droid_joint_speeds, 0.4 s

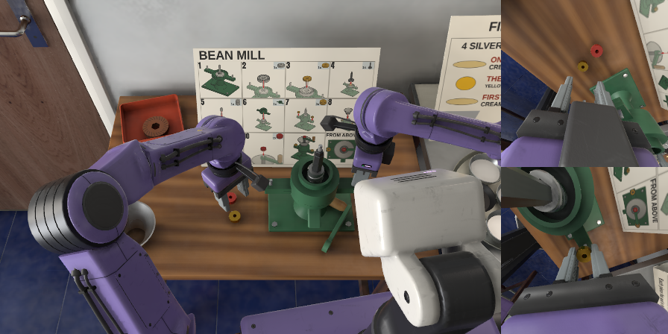R joints 92 45 100 115 -39 -125 -131, 431 -129 150, -1 0 -100, 91 -42 -1, 27. L joints 145 21 29 111 -20 -62 90, 452 144 104, -5 -6 -100, 54 -84 2, 44. Torso joints 627. Base. Camera -34 160 979, 54 -6 -84, -16 -99 -3

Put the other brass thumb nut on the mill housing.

[0.00, 0.00, 0.00, 0.01, 0.00, 0.00, 0.01, 1.00, -0.16, -0.17, -0.08, 0.05, -0.30, 0.34, 0.04, 0.53, 0.000, 0.000, 0.000, 0.000]
